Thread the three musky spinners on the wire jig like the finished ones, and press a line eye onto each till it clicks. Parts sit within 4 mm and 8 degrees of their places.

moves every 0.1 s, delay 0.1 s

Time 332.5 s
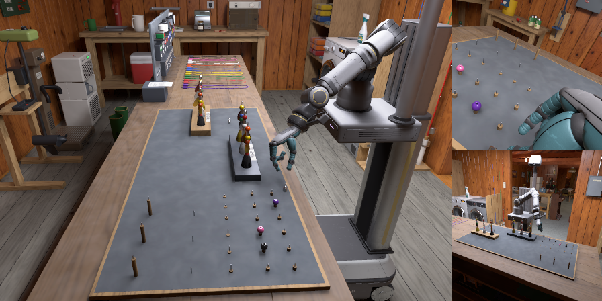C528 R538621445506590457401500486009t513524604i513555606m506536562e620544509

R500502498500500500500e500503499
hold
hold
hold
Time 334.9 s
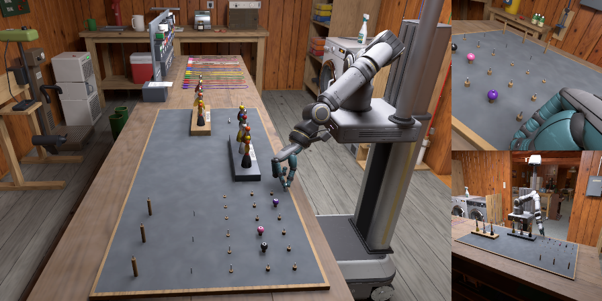C528 R539630440506590457401500486000t513533604i514543605m506536559e619551506

R495479506500501500500
R491471509500502500500
R486462514500504500500
R483455517500506500500
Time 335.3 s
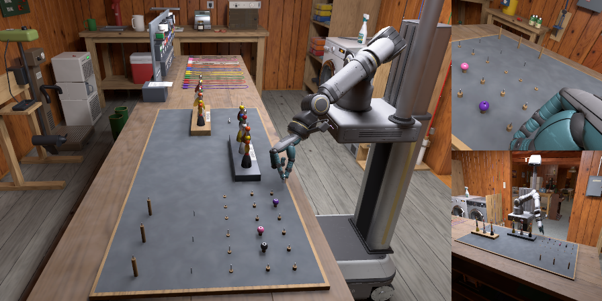C528 R537622442506590456401500487000t513533604i514543605m506536557e620548507

R479449522500508500500e509490504
R477447524500510500500
R474447527500511500500
R471449528500511500500
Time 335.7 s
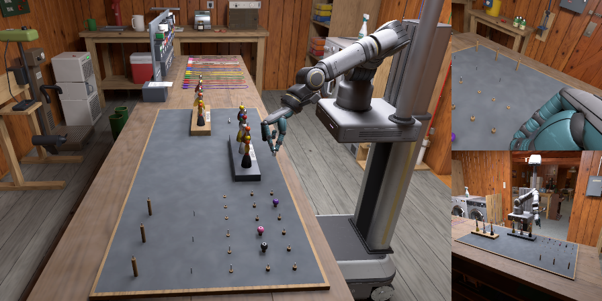C528 R530604450501590456400500498000t513533604i514543605m506536557e623544509

R469455529500510500500
R469464529500509500500
R472474526500507500500
R476484522t501505498m500501499
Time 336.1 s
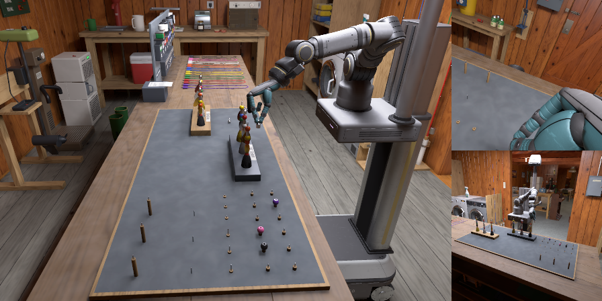C528 R519588460496590456400500510000t513533604i514543605m506536557e620541511

R483494516
R491501509
R496503504
hold
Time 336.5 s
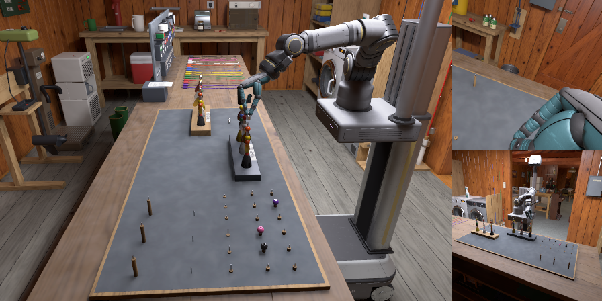C528 R513586465495590457401500512000t513533604i514543605m506537556e616540512

hold
R500500501
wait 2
R500501501
R501503501
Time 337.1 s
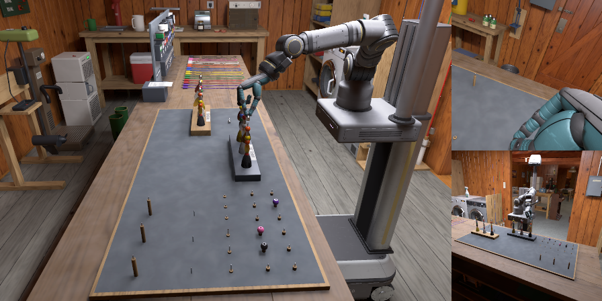C528 R513587465495590457401500512000t513532604i514543605m506537556e615540512

R501504501
R500505501e502505497
R500505501e501505497
R500505501
